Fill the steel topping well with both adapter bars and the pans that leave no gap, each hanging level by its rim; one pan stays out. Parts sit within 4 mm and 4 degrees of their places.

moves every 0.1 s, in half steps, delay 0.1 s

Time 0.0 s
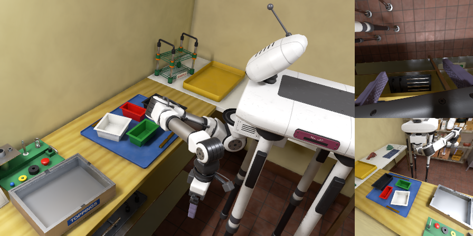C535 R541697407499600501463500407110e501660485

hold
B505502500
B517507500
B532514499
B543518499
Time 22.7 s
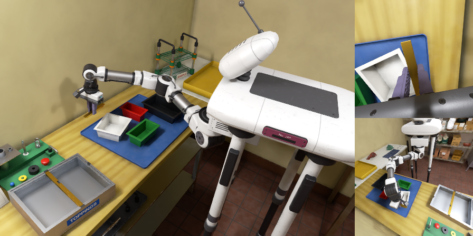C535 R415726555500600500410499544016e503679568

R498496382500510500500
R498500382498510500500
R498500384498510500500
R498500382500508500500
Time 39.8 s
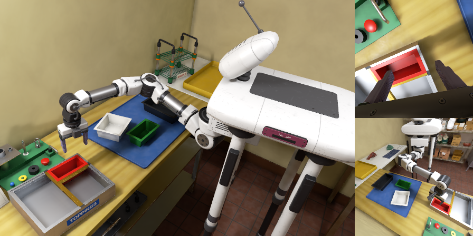C535 R416725495500600502580499560083e488668549

R534500597500538500500
R534500597500538500500
R536500595500536500500
R536500595498536500500
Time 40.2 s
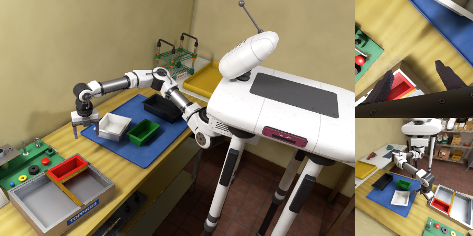C535 R423725515500600502593499536083e501666561

R534500597498538500500
R534500597500538498500
R536500595500536498500
R536500595500536500500
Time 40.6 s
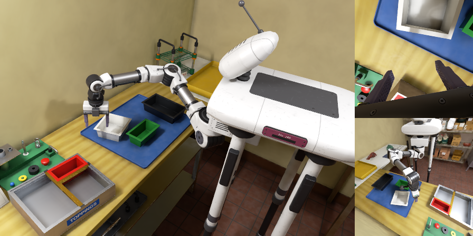C535 R431725535500600501599500510083e514664570

R534502597500538500500
R534506597500538500500e556506530
R534514595500532500500
R532522589500526500500
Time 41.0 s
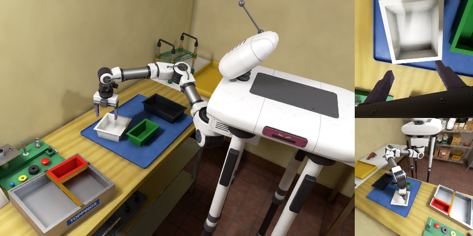C535 R438726555500600500599500484083e526665577

R525530564500516500500
R515532538
R505522515
hold
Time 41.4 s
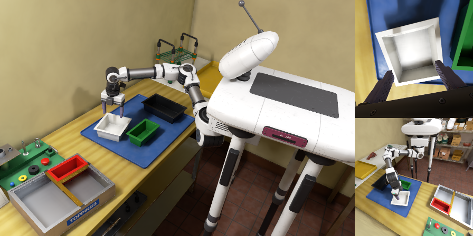C535 R441731564500600500597500477083e531668580

hold
R500500500
R500504500500502500500
R498526500
R498552498
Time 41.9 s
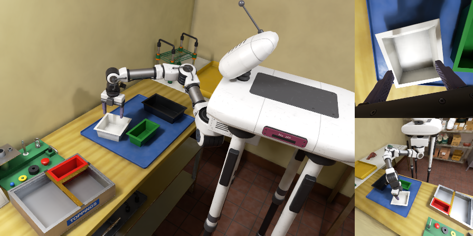C535 R441732564500600500597500477083e530668580

R498580498
R498594498
R500584500
R500560500
